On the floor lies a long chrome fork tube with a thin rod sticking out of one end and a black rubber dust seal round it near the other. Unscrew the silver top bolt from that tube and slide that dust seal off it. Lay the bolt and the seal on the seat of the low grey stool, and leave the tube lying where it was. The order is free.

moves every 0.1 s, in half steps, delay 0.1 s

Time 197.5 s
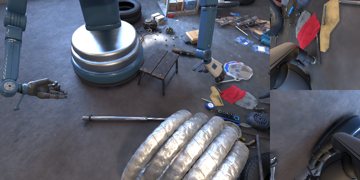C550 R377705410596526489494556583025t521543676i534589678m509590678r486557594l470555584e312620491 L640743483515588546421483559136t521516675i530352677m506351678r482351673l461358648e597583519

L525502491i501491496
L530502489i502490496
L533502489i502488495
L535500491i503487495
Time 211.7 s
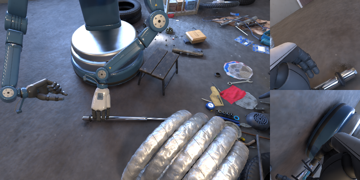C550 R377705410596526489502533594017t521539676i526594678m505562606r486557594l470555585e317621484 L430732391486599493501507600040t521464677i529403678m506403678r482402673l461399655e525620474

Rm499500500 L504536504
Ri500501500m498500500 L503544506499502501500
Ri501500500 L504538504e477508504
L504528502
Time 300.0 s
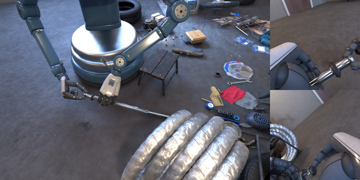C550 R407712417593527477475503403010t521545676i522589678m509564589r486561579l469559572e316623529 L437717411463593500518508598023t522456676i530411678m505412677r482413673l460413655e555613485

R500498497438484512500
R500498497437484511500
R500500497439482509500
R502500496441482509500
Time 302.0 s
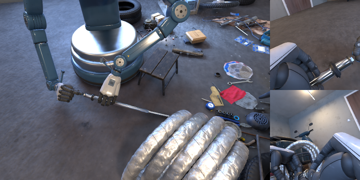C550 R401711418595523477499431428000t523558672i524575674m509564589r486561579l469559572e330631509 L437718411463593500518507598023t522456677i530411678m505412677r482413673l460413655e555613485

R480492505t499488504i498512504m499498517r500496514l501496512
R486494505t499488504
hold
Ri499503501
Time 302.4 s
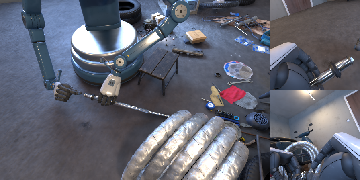C550 R397710418595523477499431428004t522548676i523586678m509562604r486557592l470555583e327630510 L437718411463593500518507598023t522456677i530411678m505412677r482413673l460413655e555613485

hold
R500498500510502499500t500498500i500502500
R501498501540512491500t499494500i499505500
R501498501570520486500t500492500i499507500
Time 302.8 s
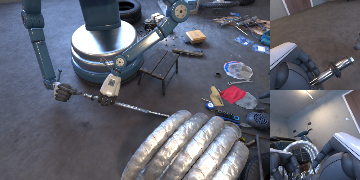C550 R397710418595523477498435424008t522545677i522588678m509562606r486557593l470555584e327630511 L437718411463593500518507598023t522456677i530411678m505412677r482413673l460413655e555613485

R505496503583524482500i499506500
R506496500587526484500
R507498502587526484500t500499500
R507496502586526485500i500501500
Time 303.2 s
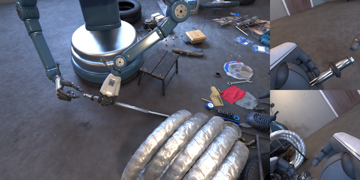C550 R398710418594524477479492403019t522538677i522594678m509562606r486557593l470555584e315623526 L437718411463593500518507598023t522456677i530411678m505412677r482413673l460413655e555613485

R510496502584526486500
R511496501584524486500
R513498499586522485500i500501500
R513498499589522485500m499499500
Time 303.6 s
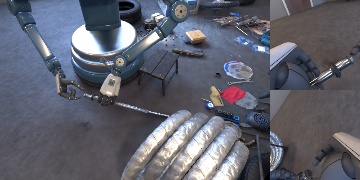C550 R400710418593527476465553423019t521538677i522594678m509562606r486557593l470555584e304615529 L437718411463593500518507598023t522456677i530411678m505412677r482413673l460413655e555613485

R513498499589522485500
R511498498590520484500e458470390
R510500496590520484500e470474379
R509498495590518484500i500501500
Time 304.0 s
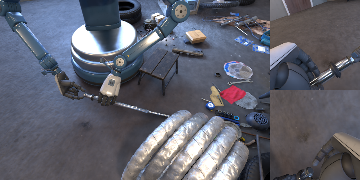C550 R403711418593530477466592479019t521538677i522594678m508562606r486557593l470555584e295610515 L437718411463593500518507598023t522456677i530411678m505412677r482413673l460413655e555613485

R510498496590518484500
R510498493589518482500
R512498492590518481500
R510498491587518481500m499500500
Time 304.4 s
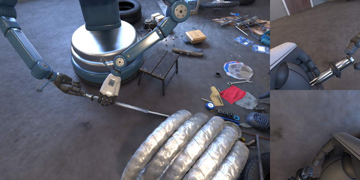C550 R405711418593531481480587545019t521538677i523595678m508562606r486557593l470555584e296610497 L437718411463593500518507598023t522456677i530411678m505412677r482413673l460413655e555613485

R510498491559512488500i501500500
R510500493524502494500
R507500496m499500499
hold
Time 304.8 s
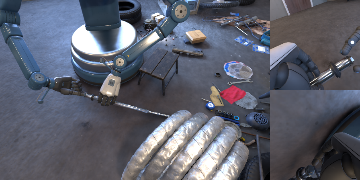C550 R407711418594530485491566574019t521538677i524595678m507562606r486557593l470555584e304614487 L437718411463593500518507598023t522456677i530411678m505412677r482413673l460413655e555613485

R501500499497500500500i501500500m499500500
Rm499500500
R500498500i500501500
Rm499500500 Lt501474491m501509497
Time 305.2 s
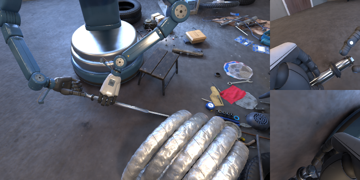C550 R408711417594529485491567574019t521538677i525595678m506562606r486557593l470555584e305614487 L437718411463593500518507598023t522456677i530411678m505412677r482413673l460413655e555613485

Ri499500500
hold
Rm499500500
R500496500i500501500
Rm499500500
Rm499500500
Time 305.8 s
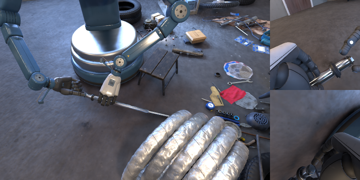C550 R408711417594529485491567574019t521538677i526595678m505562606r486557593l470555584e305614487 L437718411463593500518507598023t521456677i530411678m506412678r482413673l460413655e555613485

Ri501500500m498500500
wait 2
Rm499500500
Rm499500500
Ri500501500m498500500
Ri501500500
hold
Rt500501500i500504500
Rt500505500i499501500
R501500501t500506500i500497500
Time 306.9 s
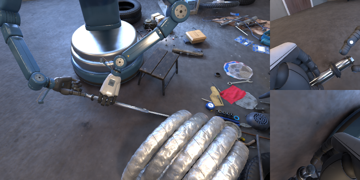C550 R408711417594529485491567574019t521538677i529596678m502562605r486557593l470555584e305614487 L437718411463593500518507598023t521456677i530411678m506412678r482413673l460413655e555613485

Rt500505500i500493500m499500500
Rt500504500i500493500
Ri500492500
Rt500503499i500501499
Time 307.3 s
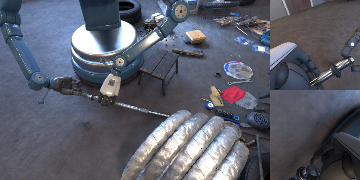C550 R408711417594529485491567574012t522544677i530594679m502561605r486557593l470555584e305614487 L437718411463593500518507598023t521456677i530411678m506412678r482413673l460413655e555613485

Rt501511497i501494497m499501498r500501498l500501498
Rt502518494i500487495m501499495r500500496l501501496
Rt501510497i497494498m502499495r500500496
Ri495494498m503499495r500500496l501501496
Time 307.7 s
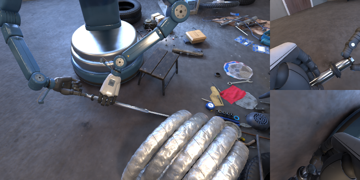C550 R408711417594529485491567574007t521548676i532591677m502561603r486558591l470556582e305614487 L437718411463593500518507598023t521456677i530411678m506412678r482413673l460413655e555613485

Rt502510497i496491497m503500495r500501496l501501497
Rt502511497i497491498m503500495r500501496l501501497
R499498501493498501500t502513496i498490497m502500496r500501496l500501497
R499498501480494505500t502516495i499487496m502500496r500501496l500501497
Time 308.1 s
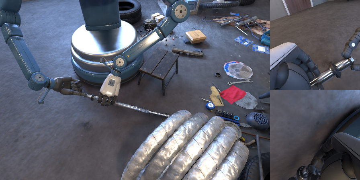C550 R408711417594529485491567574007t521548676i527591677m506561596r486558586l470557578e305614487 L437718411463593500518507598023t521456677i530411678m506412678r482413673l460413655e555613485

R499498501464490508500t502518494i500485495m501501496r500501496l500501497
R499498501448488511500t502521493i501482494m501501497r500501496l500501497
R499498501440486514500t503522492i502480493m501502498r499501497l500501497
R500498503437484513500t503523492i502479493m501502498r499502498
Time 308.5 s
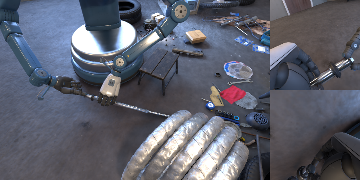C550 R408711417594530485483582555006t520549675i524590676m508561591r486559581l469559574e301612491 L437718411463593500518507598023t521456677i529411678m506412678r482413673l460413655e555613485

R499496501436484512500
R499496501436486512500t503522493m501501499r500502499
R500496500436486512500
R500496500437486513500
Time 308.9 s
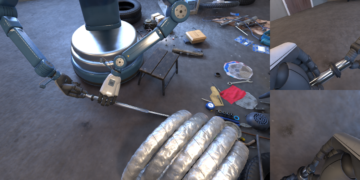C550 R408712418594531483471595510006t519550675i524590676m509564589r486561579l469560572e296610500 L437718411463593500518507598023t521456677i529411678m506412678r482413673l460413655e555613485

R500496497436486512500
R500494497436488512500
R501494499436488512500t503521493i502478493
R500494497436488512500
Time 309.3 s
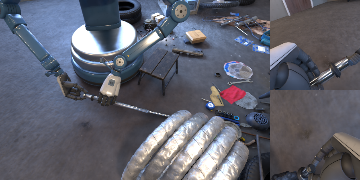C550 R407712417593531481464586464005t518551675i524591677m509564589r486561579l469560572e297612511 L437717411463593500518508598023t521456676i529411678m506412678r482413673l460413655e555613485

R500496497434486510500
R500496497434486510500
R501496499434488510500
R501494499436488512500t504519493i503476492
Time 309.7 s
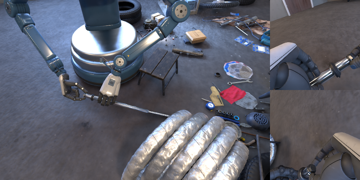C550 R407712417593529480466557426005t516551675i523591677m509564589r486561579l469560572e305617524 L437717411463593499518508598023t521456676i529411678m506412678r482413673l460413655e555613485

R500496500436488512500e567534539
R501494499436486509500
R500496500436486509500
R501494499437486511500e559534488
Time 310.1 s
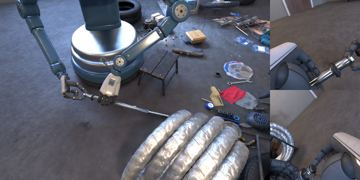C550 R407712417593528477473514405005t514551674i523591677m509564589r486561579l469560572e316623531 L437717411463593500518508598023t521456676i529411678m506412678r482413673l460413655e555613485

R501496499439486509500
R501496499439484509500
R501494499439482509500
R501494499437482511500
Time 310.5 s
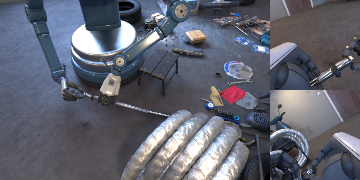C550 R407712417594525476485468407005t513550674i523590677m509564589r486561579l469560572e327629526 L437717411463593500518508598023t521456676i529411678m506412678r482413673l460413655e555613485

R501494499446484508500
R501494499459486505500
R500494500476490503500t509522494i503479493
R501494499490494501500
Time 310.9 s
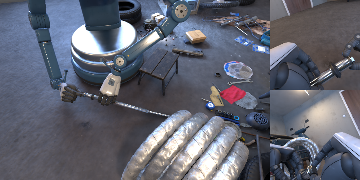C550 R407712417594523476497434425006t512549674i523589677m509564589r486561579l469560572e335633512 L437717411463593500518507598023t521457677i529412678m506413677r482414672l460413655e555613485

hold
hold
R501496501
R499494501
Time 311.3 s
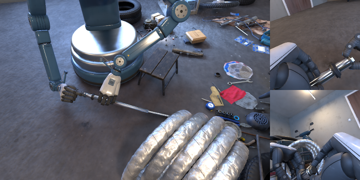C550 R407712417595523477500431428006t512549675i523588677m509564589r486561579l469560572e336633509 L437717411463593500518507598023t521457677i529412678m506413677r482414672l460413655e555613485

R499494501 Lt503473491i499512496
R496494501
R494494503t510524492i502481493
R494494503
